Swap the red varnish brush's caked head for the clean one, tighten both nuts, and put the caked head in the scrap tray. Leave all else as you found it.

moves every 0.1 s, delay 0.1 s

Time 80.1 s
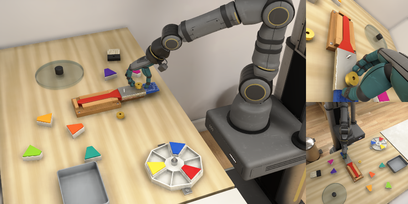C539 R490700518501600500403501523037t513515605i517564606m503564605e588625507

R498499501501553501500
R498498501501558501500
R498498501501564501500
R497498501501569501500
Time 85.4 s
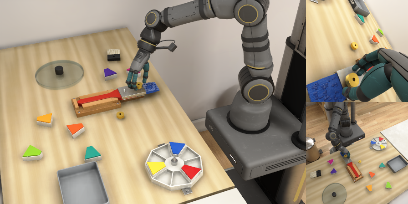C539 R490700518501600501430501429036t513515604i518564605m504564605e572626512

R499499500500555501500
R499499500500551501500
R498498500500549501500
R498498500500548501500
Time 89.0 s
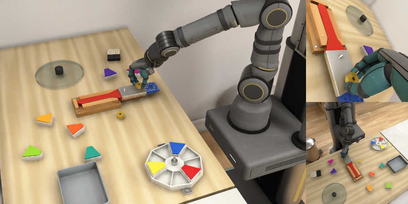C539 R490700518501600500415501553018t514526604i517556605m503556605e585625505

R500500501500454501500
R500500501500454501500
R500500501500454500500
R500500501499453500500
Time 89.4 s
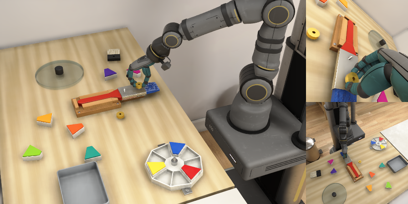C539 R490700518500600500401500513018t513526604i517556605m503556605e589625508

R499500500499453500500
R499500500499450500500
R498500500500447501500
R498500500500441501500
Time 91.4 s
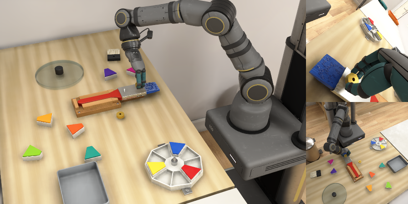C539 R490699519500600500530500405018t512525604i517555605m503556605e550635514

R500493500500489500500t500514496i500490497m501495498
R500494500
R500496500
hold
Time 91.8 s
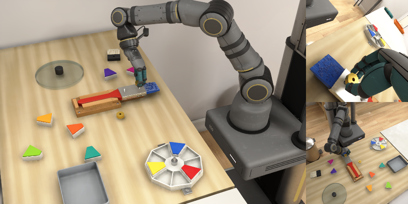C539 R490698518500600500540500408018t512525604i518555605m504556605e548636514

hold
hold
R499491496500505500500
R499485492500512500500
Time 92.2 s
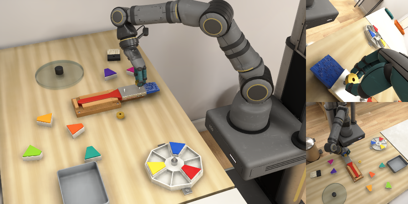C539 R490697519500600500541500409018t511525604i518555605m504556605e548637514

R499484484500524500500
R498489477500535500500
R498495472500543500500t502514495i499491497
R497498471500546500500
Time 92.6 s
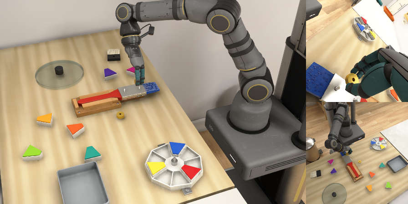C539 R489693514500600500517500401018t511525604i518555605m504556605e553633513

R498500470500547500500
R497501471499548500500
R498504471499548500500
R498508473499548500500t503514496
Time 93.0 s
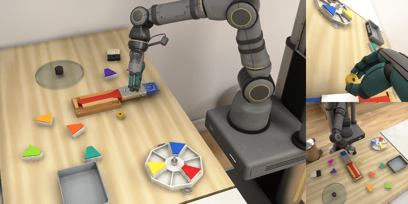C539 R489693505500600501467501406018t512525604i517555605m504556605e566628510

R498513476500548500500
R498519480500548501500
R498525485500546501500
R498529489500542501500
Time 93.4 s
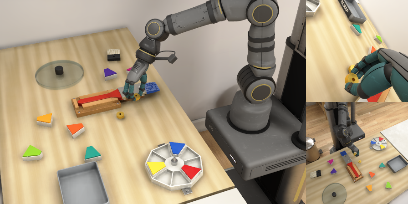C539 R489697498501600500429501429018t513524604i517555605m504555604e578625510

R499529494500530501500
R499526497
R499519499
R499513500t501511497i500493498m500496499
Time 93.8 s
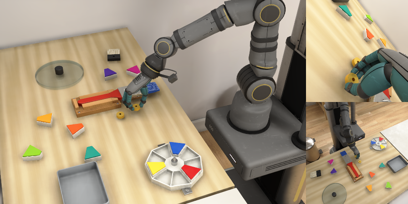C539 R489706495500600500408500460018t513524604i517555605m504555604e582625509

Rt500504499i500498499m500499499
R500503500500499500500t500499500i500501500m500501500
Rt500499500i500501500
Rt500498500i500502500m500502500
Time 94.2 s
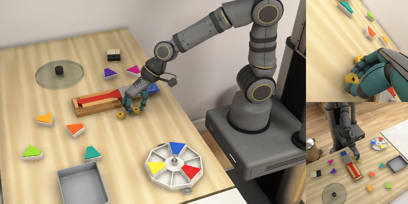C539 R488709495500600500408500461021t513523604i517556605m504556604e580625509

R499500500500499500500t500498500i500502500m500503500
Rt500494500i500506500m500506500
Rt500493500i500506500m500506500
hold
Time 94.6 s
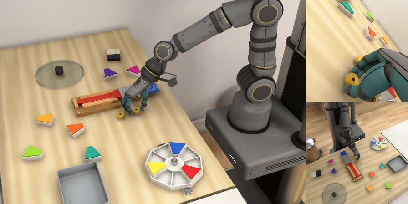C539 R488709495500600500408500460028t513519604i518560605m504560605e580625509

hold
hold
R500490501
R500480501500503499500t500497500i500503500m500503500
R500471502500515499500t500491501i500509501m500509501
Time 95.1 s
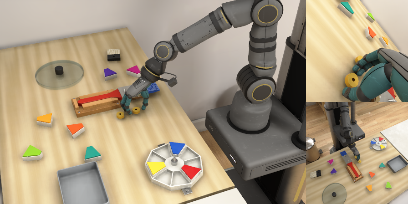C539 R488709495500600500408500460036t513515604i518564605m503564605e580625509

R499468503500528500500t500486500i500514500m500514500
R498470506500540500500t500486500i500513500m500513500
R497474510500545501500
R495479515500548501500m500504500
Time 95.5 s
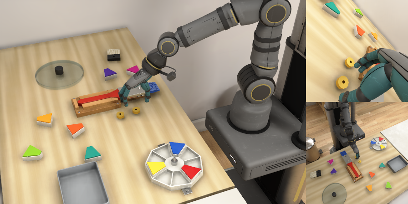C539 R489700496501600500402501480060t512503605i518576605m503576605e586625509

R494483519500548501500
R494488522500549501500
R494493524500549501500
R494496525501549501500
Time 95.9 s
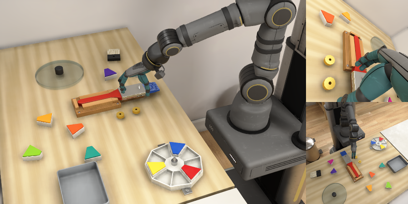C539 R487694500501600500405501530068t512499604i518579605m503579605e587625506

R494498526501548500500
R494499526501548500500
R494500526500547500500
R494500525500539501500
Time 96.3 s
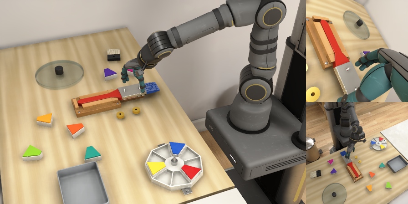C539 R486693508501600500431501573068t512499604i518579605m503580605e579625506

R495501522500528501500
R496500516501516500500
R498500509
hold
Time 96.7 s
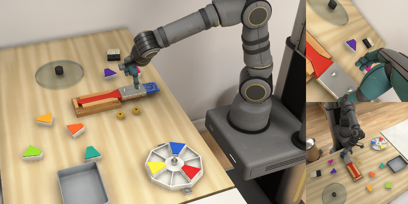C539 R484693515500600500461500592068t512499604i518579605m503580605e571626508

hold
hold
R500507500500501500500
R500514499
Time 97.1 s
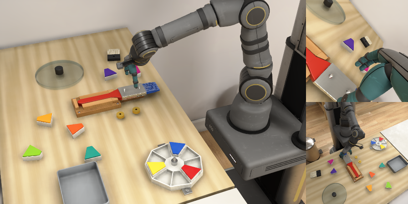C539 R484693516500600500463500593068t512499604i518579605m503580605e570627508

R500521499500502500500
R499524499
R499523499
R499520499t500504500i500497500m500497500
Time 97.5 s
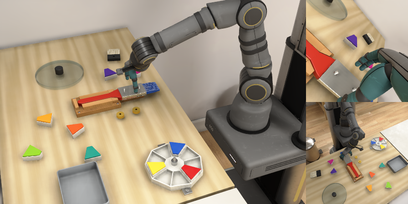C539 R484698516500600500465500594068t512499604i518579605m503580605e568627508

R500514500t500510500i500492500m500491500
R500508500t500513500i500488500m500488500
R500503500500499500500t500512500i500488500m500488500
R500501500500498500500t500505500i500497500m500499500
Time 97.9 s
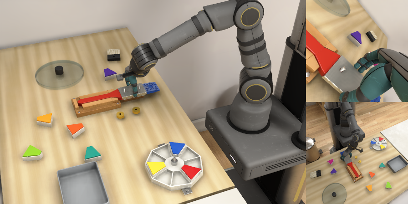C539 R484703516500600500465500594054t512506604i518572605m503572605e566628508

Rt501512500i500495500m500498500
Rt501519498i500490499m500496499
Rt501519498i500489499m500494499
Rt501520497i500486499m500492499
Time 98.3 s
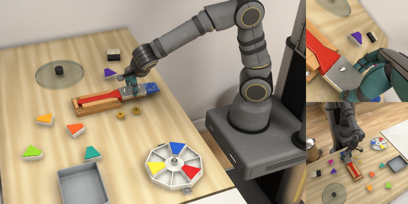C539 R484703516500600500464500593049t513509605i518571605m503571605e567627508

Rt501515498i500489499m500493499
Rm500494500
Rt501511498i500492499
R499500500500500500500t501513498
hold
Rt501515497i499490499m500494499
Rt501516497m500493499
Rt501518497i499489499
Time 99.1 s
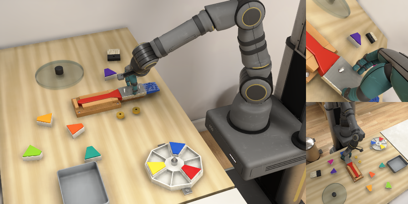C539 R484703516500600501464499593040t513514604i518566605m503568605e567627508

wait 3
Ri500489498
R500503500t501510498i500495499m500497499
R500504500t500496500i500506500m500505500
R500505500t500486500i500513500m500511500
R500505501499500499500t500483500i500514500m500512500
Rt500481499i500514499
R499502500i500505499m500503500
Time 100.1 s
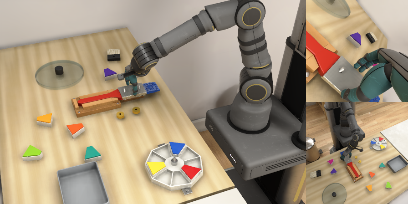C539 R484703516500600500464500593057t512507605i518576606m503577605e567627508

Rt500497500i500501500
R499498500t500502500i500498500
R499493500
R500487500i500499500
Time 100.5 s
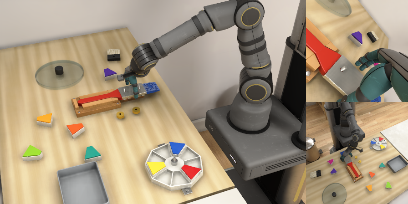C539 R484704516500600500464500593071t512497604i518581605m503580605e567627508

R500479500
R500475500
R500475501
R500479500
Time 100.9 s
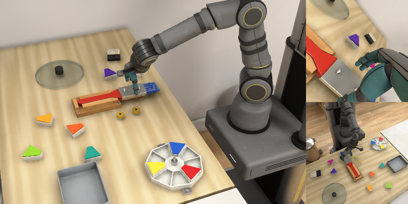C539 R484700515500600500464500593069t512499604i518580605m503580605e568627508

R500486500
R499493500
hold
hold
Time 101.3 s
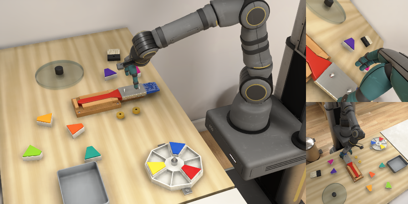C539 R484694516500600500464500593069t512499604i518580605m503580605e570627508

hold
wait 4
R499507500
R499514500500501500500
R499522499
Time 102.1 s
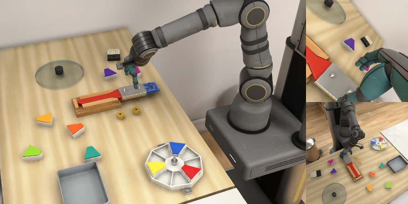C539 R484694516500600500464500593069t512499604i518580605m503580605e570627508

R500524499
R500523499
R500520500t500504500i500497500m500497500
R500514500t500510500i500491500m500492500
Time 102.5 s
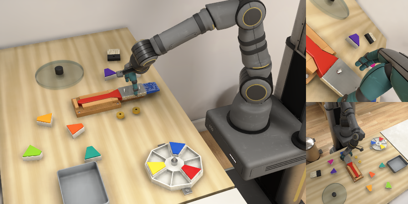C539 R484701515500600500464500593068t512499604i518580605m503580605e568627508

Rt500514500i500488500m500488500
R500503500500499500500t500512500i500488500m500488500
Rt500502500i500499500m500501500
R499501500500498500500t501508500i500496500m501500499
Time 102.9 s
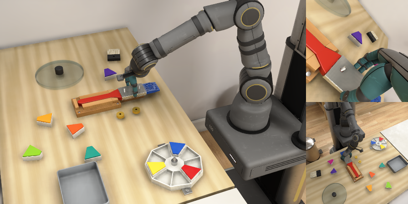C539 R484704515500600500464500593051t512508604i518571605m503572606e566628508

Rt501516499i500491500m501498499
Rt501518498i500488499m500495499
R500500500500500500500t501519497i500485499m500492499
Rt501519497
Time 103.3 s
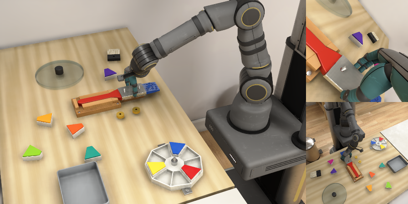C539 R484704515500600500463500593050t513510604i518572605m503573605e567627508

Rm500492499
Rt501517498
R500501500
R499497500t501514498i499490499m500494500
R499491500t501515497i499489498
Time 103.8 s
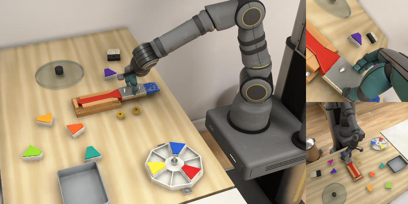C539 R484703515500600500463500593041t513515604i518567605m503569605e567627508

R499485500t501516496i499488498m500493499
R500482500
R500483500
hold
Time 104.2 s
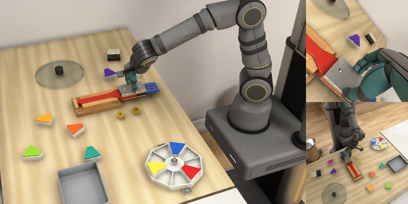C539 R484699515500600500463500593040t513515604i517567605m503569605e568627508

hold
hold
hold
R500499500
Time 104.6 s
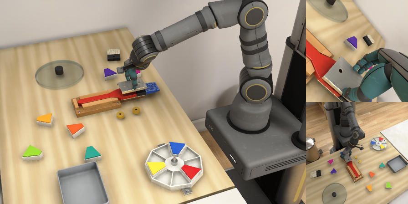C539 R484697515500600500463500593040t512515604i517566605m503569605e569627508

hold
R501499499
R507498495
R516496490
R529496481
R541498474
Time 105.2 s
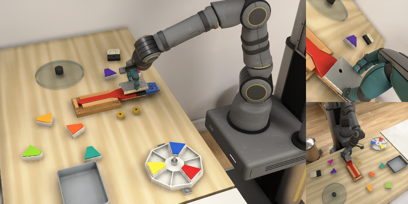C539 R485696514500600500463500593040t512515604i517566605m503569605e571626507

R551502468
R555508466
R548518470
R536527478
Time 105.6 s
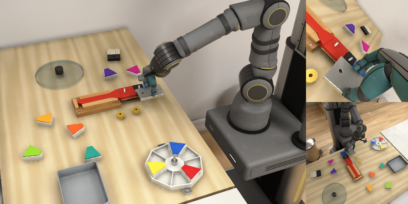C539 R501697504500600500463500593040t512515604i517566605m503569605e583625505

R521531487
R511529493
R504520497
R501513499t502517497
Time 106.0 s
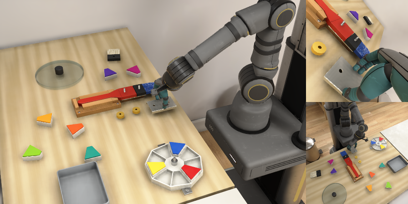C539 R509705500500600500463500593040t512515604i517566605m503569605e587625505

Rt501510499i500494500m500498500
R499503500500499500500t501495501i500505500m500505500
Rt501486500i500512500m500510500
R499500501500498500500t501483500i500514500m500511500
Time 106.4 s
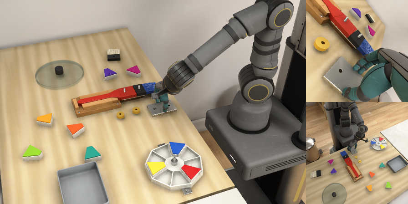C539 R509708500500600500463500593042t512514605i517567606m503571605e585625505

Rt500483499i500513499
Rt500493500i500504500m500503500
Rt500498500
Rt500502500
hold
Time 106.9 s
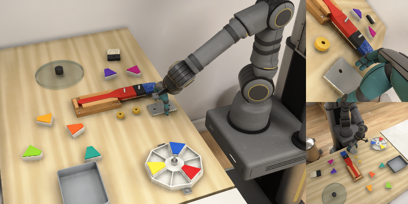C539 R509708500500600500461500592068t513499604i517580606m503580605e586625505

Rt500501500
R500498500
R500489500
R499478501t500501500i500499500m500498500
R494465506t500504500m500499500
R487458514500501500500t500510501i500495501m500497500
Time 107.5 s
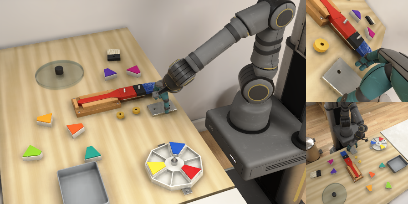C539 R509706500500600500461500592068t513499604i517580606m503580605e587625505

R476464527t500501500i500501500m500499500
R467476538t500498500i500500499
R463489542500501500500
R465497540500501501500
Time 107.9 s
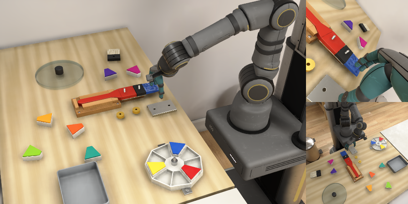C539 R503694506500600500462500592062t513503605i517578606m503578605e588625505

R471500533500501501500
R479501524
R487500515
R493500508
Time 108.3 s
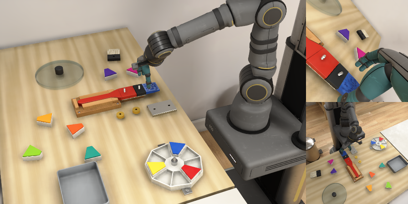C539 R494694516500600500463500593065t513501605i517578605m503578605e580625506

hold
hold
hold
hold
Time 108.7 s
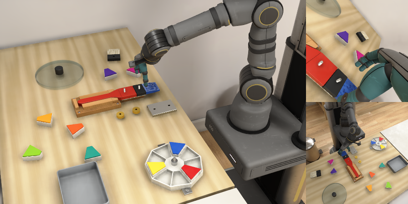C539 R492694519499600500463500593065t513501605i517578605m503578605e579625507

R499507499
R499514499500501500500
R499522499500501499500
R499525500
R500525500500501499500
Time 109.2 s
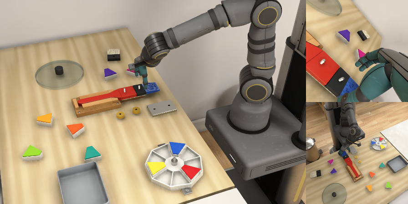C539 R492697518499600500464500593065t513501605i517578605m503578605e578625507

R500521500t500502500i500495501m500497500
R500515500500500500500t500507500i500490501m500492500
Rt500511500i500487500m500488500
R499503500500499500500t500511500i500489500m500488500
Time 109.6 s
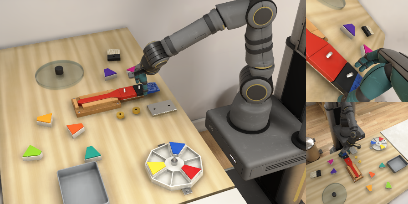C539 R492703518500600500464500593062t513502605i517576605m503576605e575626507

R499501500500498500500t500510500i500503500m501500500
Rt500502500i500498500m500500499
Rt501510499i500492499m500497499
Rt501517497i500484498m500491498
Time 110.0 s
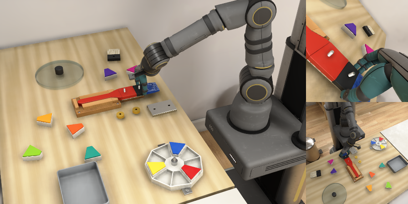C539 R492705518500600500463500593048t513511605i517571606m503570605e575626507

hold
Rt501520496i500483497m501489498
hold
R500499500t501521496
R500496499m500490499
R500491499
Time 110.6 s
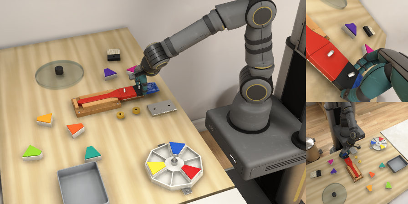C539 R492705519500600500463500593044t513511605i518568605m503568605e575626507

R500484499
R500478499
R499475499
R499474499
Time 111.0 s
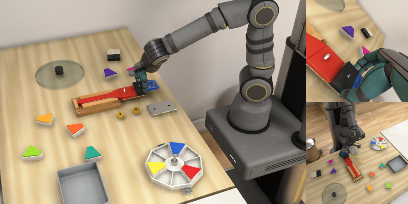C539 R492701519500600500463500593044t513511605i518568605m503568606e576625507

R499477499
R500480500
hold
R500492500
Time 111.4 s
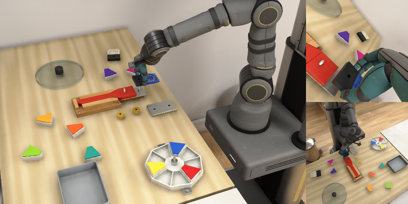C539 R492694518500600500462500593044t513511605i518568605m503567606e579625507

hold
R499499500
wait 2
R499495493
R500491483500499500500
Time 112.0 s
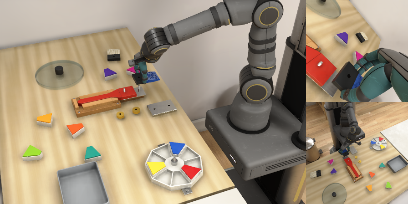C539 R492692518500600500462500593044t513511605i518568605m503567606e579625507

R500490466500496500500
R500493452500493500500
R500496438500490500500
R500499429500488500500
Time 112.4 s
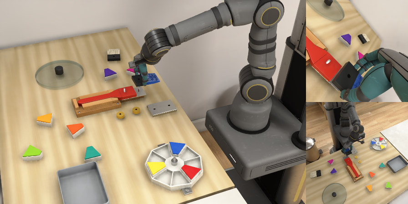C539 R492690511500600500460500592044t513511605i518568605m503567606e579625506

R500502423500487500500
R501508422500486500500
R500519428499487500500
R501530437499489500500
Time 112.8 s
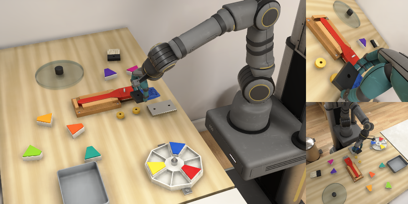C539 R493690488500600501448499585044t513511605i518568605m503567606e575626504

R500538453
R500542468e471509494
R500538482t502522496i499485498
R500531492
